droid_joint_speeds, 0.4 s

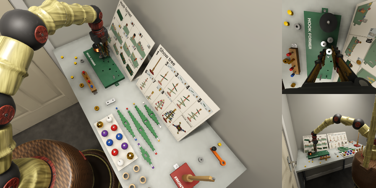R joints -32 47 19 59 0 55 124, 669 402 72, 0 0 -100, 100 -4 0, 21. Torso joints 244. Base. Camera 350 -272 877, 32 33 -89, 73 -69 1

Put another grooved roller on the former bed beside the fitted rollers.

[0.00, 0.00, 0.01, 0.01, 0.01, -0.03, -0.01, 1.00, 0.000, 0.000, 0.000, 0.000]
